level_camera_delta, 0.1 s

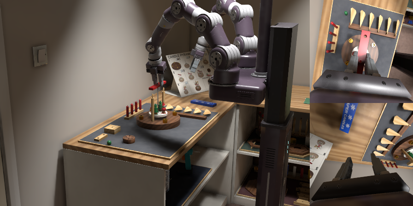R 228 495 2426, -34 94 0, 0 0 -100, 56. L 20 499 2087, 13 94 32, 92 1 -40, 23. Base. Camera 728, 0 28 96, 100 0 0

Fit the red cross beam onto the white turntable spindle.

R500500500 L500505499500500500477 B500500500
